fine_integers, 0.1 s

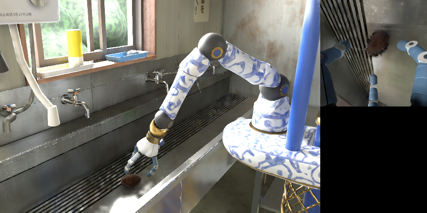R 488 339 93, 43 17 -89, -78 57 -26, 100, tips 0 -58 146, 50 29 146, -50 29 146. Camera -205 1181 716, 54 -78 -31, -82 -57 0
48824,33944,9255,-12665,23463,-770,9960,0,-5771,14629,4983,2911,14627,-5021,2897,14633

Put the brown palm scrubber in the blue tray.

50207,34807,5926,-12869,23349,-715,9439,0,-5271,14629,4683,2711,14627,-4721,2697,14633
